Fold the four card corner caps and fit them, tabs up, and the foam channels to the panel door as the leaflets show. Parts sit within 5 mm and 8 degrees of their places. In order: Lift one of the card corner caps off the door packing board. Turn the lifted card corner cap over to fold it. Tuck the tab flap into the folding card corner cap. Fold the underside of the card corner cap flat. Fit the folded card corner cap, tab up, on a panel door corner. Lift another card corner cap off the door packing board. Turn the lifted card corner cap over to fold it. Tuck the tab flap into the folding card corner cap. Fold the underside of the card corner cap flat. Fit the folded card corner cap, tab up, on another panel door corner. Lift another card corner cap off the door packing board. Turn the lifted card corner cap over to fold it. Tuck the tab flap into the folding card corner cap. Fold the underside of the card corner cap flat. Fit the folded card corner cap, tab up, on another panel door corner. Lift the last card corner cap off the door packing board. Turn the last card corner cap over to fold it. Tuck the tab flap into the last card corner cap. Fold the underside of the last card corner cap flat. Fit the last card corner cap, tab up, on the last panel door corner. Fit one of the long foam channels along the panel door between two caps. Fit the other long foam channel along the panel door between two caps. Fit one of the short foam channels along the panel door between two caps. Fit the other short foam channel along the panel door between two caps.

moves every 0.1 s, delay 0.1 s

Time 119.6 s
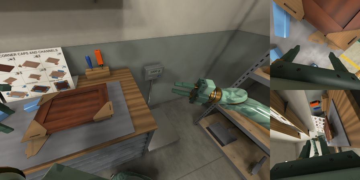C544 R542568321405500532500600500030e625565238 L362595295500600500565500424100e361540222 E512545

hold
L500513499500501500500e500496500
L501527499500502500500e500499500
L501539499500502500500
L501544500501502499500
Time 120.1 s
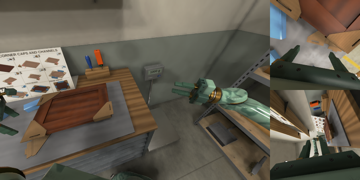C544 R542567321405500532500600500030e625564238 L362604295500600500563500423100e361540223 E512545

L501540499501502500500e500511502
L501531499501502500500
L501520500
L500512500
L500506499
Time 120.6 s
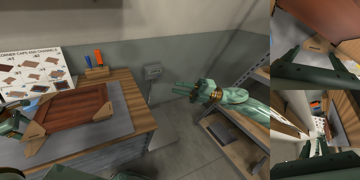C544 R542567320405500532500600500030e626564238 L362619295501600501562500421100e361543225 E512545

hold
hold
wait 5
L500501499500500500479
hold
hold
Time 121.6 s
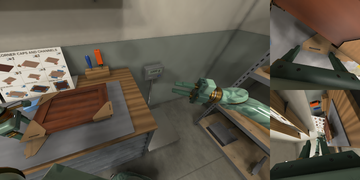C544 R542567320405500532500600500030e626564238 L362619295501600500561500421084e361543225 E512545

hold
L500499499
L496493497
L488485495
L470479490e503500486
L455476485500502500500e503502487
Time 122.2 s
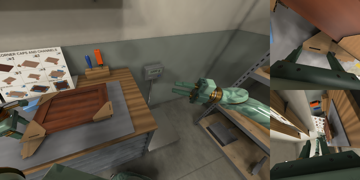C544 R542567320405500532500600500030e626564238 L359615294501600501561500421084e362542222 E512545

L456467484500511500500e503498487
L469459488500523500500e502496492
L492458497500537501500e501497496
L514465505500546501500e499497503
L529476510499551501500e498499506
